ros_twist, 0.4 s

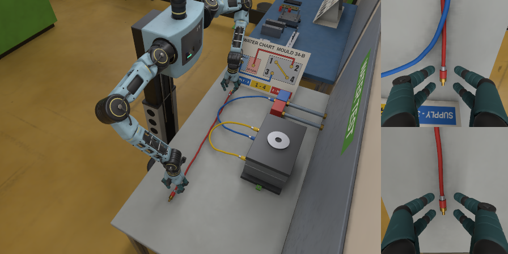R 271 -466 883, 0 0 -100, 100 -2 0, 34, tips 18 -26 131, 19 25 131, -19 25 131, -19 -25 131. L 237 257 885, 0 0 -100, -100 -5 0, 34, tips 18 25 131, 19 -25 131, -19 -25 131, -19 25 131. Base. Camera 611 -926 1981, -31 56 -77, 88 47 -1

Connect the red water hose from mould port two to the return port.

right_twist: {linear: {x: -0.015, y: -0.013, z: -0.061}, angular: {x: 0.00, y: 0.00, z: 0.10}}
right_gripper: {position: 0.034}
right_thumb: {thumb_x: 0.000, thumb_y: 0.000, thumb_z: 0.000}
right_index: {index_x: 0.000, index_y: 0.000, index_z: 0.000}
right_middle: {middle_x: 0.000, middle_y: 0.000, middle_z: 0.000}
right_ring: {ring_x: 0.000, ring_y: 0.000, ring_z: 0.000}
left_twist: {linear: {x: 0.006, y: -0.007, z: -0.067}, angular: {x: 0.00, y: 0.00, z: -0.02}}
left_gripper: {position: 0.034}
left_thumb: {thumb_x: 0.000, thumb_y: 0.000, thumb_z: 0.000}
left_index: {index_x: 0.000, index_y: 0.000, index_z: 0.000}
left_middle: {middle_x: 0.000, middle_y: 0.000, middle_z: 0.000}
left_ring: {ring_x: 0.000, ring_y: 0.000, ring_z: 0.000}
cmd_vel: {linear: {x: 0.000, y: 0.000}, angular: {z: 0.000}}
